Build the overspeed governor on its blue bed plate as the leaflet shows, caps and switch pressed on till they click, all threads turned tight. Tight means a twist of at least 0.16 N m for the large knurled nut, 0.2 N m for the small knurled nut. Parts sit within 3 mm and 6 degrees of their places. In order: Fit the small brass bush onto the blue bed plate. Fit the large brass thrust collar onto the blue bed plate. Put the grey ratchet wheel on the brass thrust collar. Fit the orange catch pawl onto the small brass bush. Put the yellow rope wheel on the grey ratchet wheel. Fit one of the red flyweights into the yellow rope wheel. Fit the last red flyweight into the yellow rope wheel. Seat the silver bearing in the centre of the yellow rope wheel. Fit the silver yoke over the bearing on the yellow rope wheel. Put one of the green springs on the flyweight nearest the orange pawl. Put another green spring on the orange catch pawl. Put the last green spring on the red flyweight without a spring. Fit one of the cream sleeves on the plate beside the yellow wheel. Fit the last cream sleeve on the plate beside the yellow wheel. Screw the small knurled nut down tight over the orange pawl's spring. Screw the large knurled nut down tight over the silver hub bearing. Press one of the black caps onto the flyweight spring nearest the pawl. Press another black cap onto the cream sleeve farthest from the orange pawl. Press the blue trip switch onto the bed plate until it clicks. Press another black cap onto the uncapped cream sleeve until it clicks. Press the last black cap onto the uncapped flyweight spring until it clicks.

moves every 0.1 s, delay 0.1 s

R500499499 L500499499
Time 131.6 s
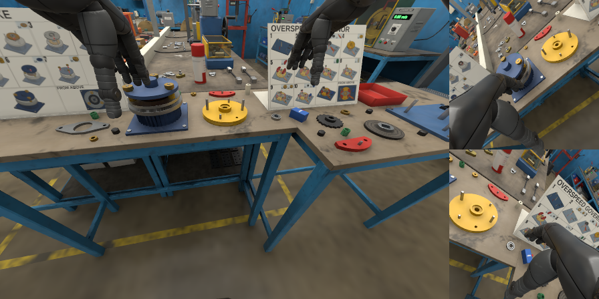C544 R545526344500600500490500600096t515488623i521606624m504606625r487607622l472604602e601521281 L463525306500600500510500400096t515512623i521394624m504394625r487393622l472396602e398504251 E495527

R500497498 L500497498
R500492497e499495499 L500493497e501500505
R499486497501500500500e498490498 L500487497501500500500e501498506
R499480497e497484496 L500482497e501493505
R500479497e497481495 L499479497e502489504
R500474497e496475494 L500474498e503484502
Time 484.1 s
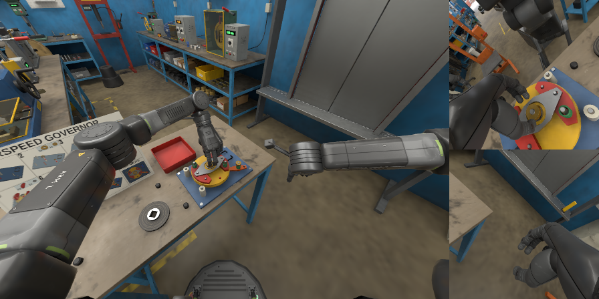C546 R562617330500600500565500576031t515524624i524570626m506570625r490540566l479539560e616542288 L483615349500600500452500588039t515480624i524426625m506426625r490460566l479461560e430562311 E500545

L499492499
hold
L499499499
hold
B498502504
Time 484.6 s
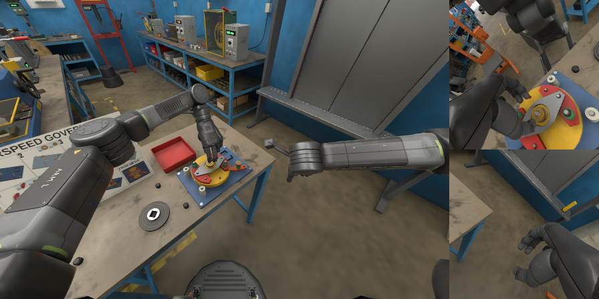C546 R562617330500600500565500576031t515524624i524570626m506570625r490540566l479539560e616542288 L483610349500600500452500588039t515480624i524426625m506426625r490460566l479461560e429561311 E500545

B491509516
B482518534
B473527550
B466533562
B462536568
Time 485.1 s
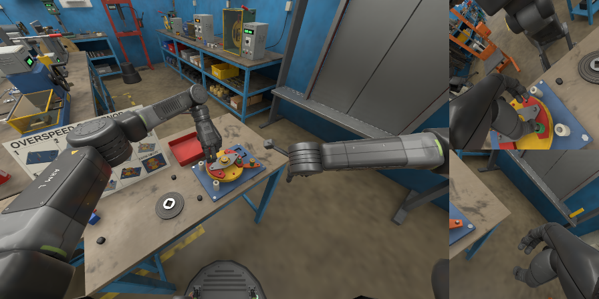C546 R561618329500600500565500576031t515524624i524570626m506570625r490540566l478539560e617542286 L481610347500600500452500588039t515480624i524426625m506426625r490460566l479461560e430561312 E500545

B462536568
B465533563
B471527552
B479519538
B490510519
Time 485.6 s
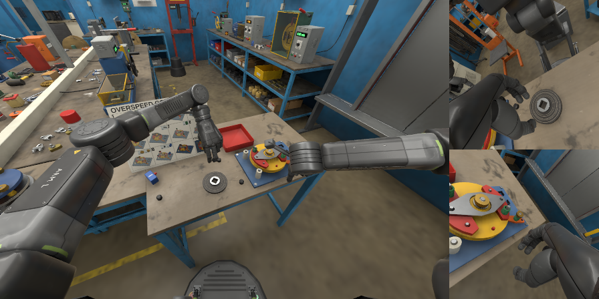C546 R563617331501600500565500576031t515524624i524570626m506570625r490540566l479539560e620542288 L484610349501600501452500588039t515480624i524426625m506426625r490460566l479461560e433561314 E500545

B497507511
B501515519
B500527536
B499540553
B497548563
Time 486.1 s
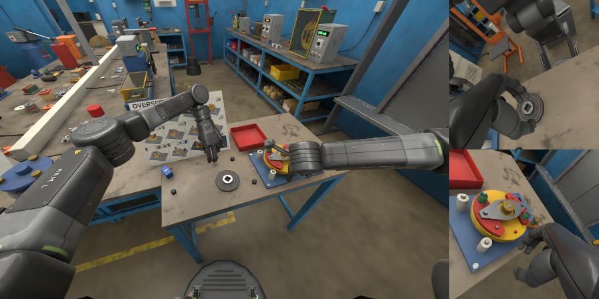C546 R561618330499600499565501576031t515524624i524570626m506570625r490540566l479539560e615542285 L481611348499600500452500588039t515480624i524426625m506426625r490460566l479461560e429561311 E500545

B497553569
B497551568
B498545560
B498537549
B499524533
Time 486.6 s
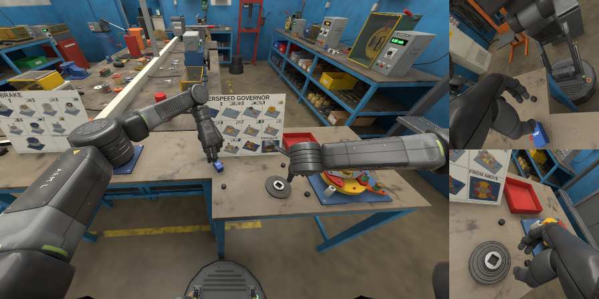C546 R563617330501600500565500576031t515524624i524570626m506570625r490540566l479539560e621542285 L484610348501600500452500588039t515480624i524426625m506426625r490460566l479461560e435561312 E500545

B500511516
hold
L504499500500500501500
L501499499
hold
